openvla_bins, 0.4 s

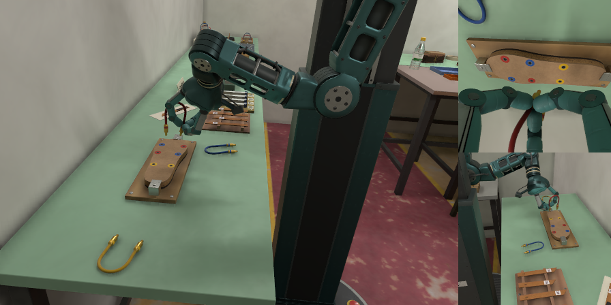R -116 -61 837, -49 68 55, -53 27 -81, 5, tips 0 -11 137, 7 4 135, -12 7 137. Base. Camera 458, 6 -88 -46

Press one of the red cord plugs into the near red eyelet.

127 118 164 172 128 95 0 128 128 128 128 128 128 128 128 128 128 128 128
